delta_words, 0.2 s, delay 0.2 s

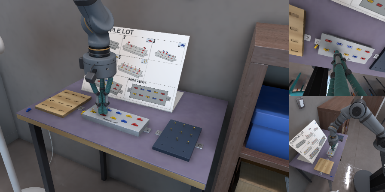R -127 399 647, 0 100 0, 82 -1 57, 2. Base. Camera 441, 2 46 89, 100 -4 0

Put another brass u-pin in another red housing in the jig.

R right 2 up 14 away 3 close 2
